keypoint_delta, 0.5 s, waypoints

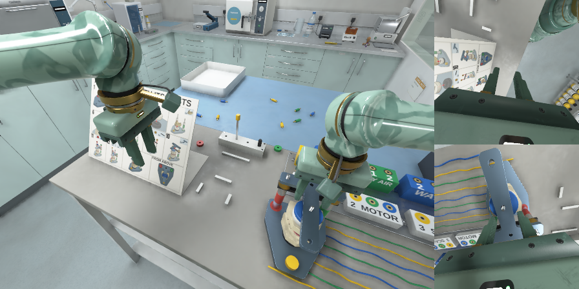R 208 361 224, 0 100 0, -93 0 37, 46. L -157 285 286, 0 100 0, -36 0 -93, 32. Base. Head 0 42. Camera 515, 0 67 74, 100 0 0

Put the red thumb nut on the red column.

R513470510496499494497499496 L500500500 B500500500 E501501
